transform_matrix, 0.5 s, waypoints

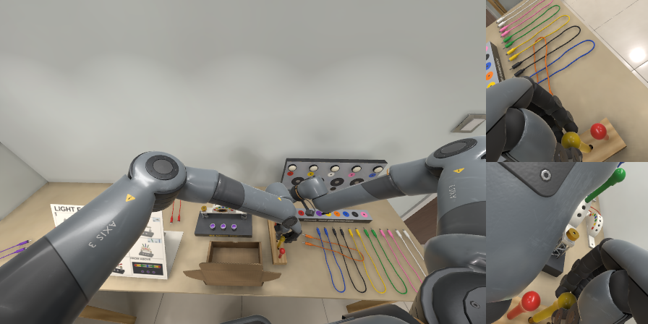R 501 -235 123, 3 0 -100, 44 90 1, 10, tips 17 32 124, 25 60 125, 6 58 124, -14 42 57. L 375 -212 141, -4 31 -95, 19 94 29, 12, tips 17 -32 123, 25 -63 125, 6 -58 124, -14 -43 57. Base. Camera 133 -14 780, 73 -13 -67, -17 -99 0
right matrix: -0.898 0.439 0.030 0.501 0.439 0.898 -0.003 -0.235 -0.028 0.010 -1.000 0.123; gripper: 0.010; thumb: 0.017 0.032 0.124; index: 0.025 0.060 0.125; middle: 0.006 0.058 0.124; ring: -0.014 0.042 0.057
left matrix: -0.981 0.190 -0.044 0.375 0.168 0.937 0.307 -0.212 0.099 0.294 -0.951 0.141; gripper: 0.012; thumb: 0.017 -0.032 0.123; index: 0.025 -0.063 0.125; middle: 0.006 -0.058 0.124; ring: -0.014 -0.043 0.057
base: 0.000 0.000 0.000

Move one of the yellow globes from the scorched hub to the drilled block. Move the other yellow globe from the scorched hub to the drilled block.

right matrix: -0.898 0.439 0.029 0.501 0.439 0.898 -0.004 -0.236 -0.028 0.009 -1.000 0.123; gripper: 0.000; thumb: 0.018 0.039 0.121; index: 0.025 0.054 0.123; middle: 0.006 0.057 0.124; ring: -0.014 0.042 0.059
left matrix: -0.981 0.190 -0.044 0.375 0.168 0.937 0.307 -0.212 0.099 0.293 -0.951 0.141; gripper: 0.000; thumb: 0.020 -0.050 0.117; index: 0.024 -0.046 0.118; middle: 0.006 -0.054 0.122; ring: -0.013 -0.043 0.057
